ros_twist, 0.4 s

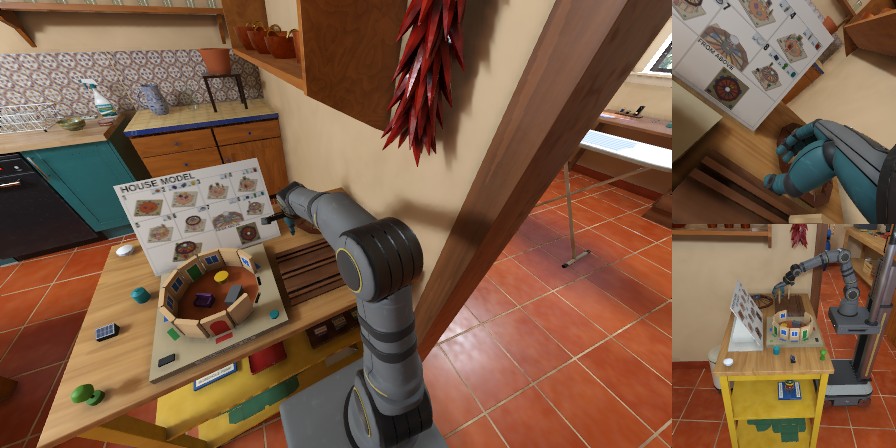R 571 17 125, 2 1 -100, 98 -17 2, 28, tips 13 19 105, 18 60 105, 4 59 105. Base. Camera 16 122 613, 68 -33 -65, -43 -90 0

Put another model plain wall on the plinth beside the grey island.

twist: {linear: {x: -0.020, y: -0.223, z: -0.006}, angular: {x: 0.00, y: -0.03, z: 0.31}}
gripper: {position: 0.028}
thumb: {thumb_x: 0.000, thumb_y: 0.000, thumb_z: 0.000}
index: {index_x: 0.000, index_y: 0.000, index_z: 0.000}
middle: {middle_x: 0.000, middle_y: 0.000, middle_z: 0.000}
cmd_vel: {linear: {x: 0.000, y: 0.000}, angular: {z: 0.000}}
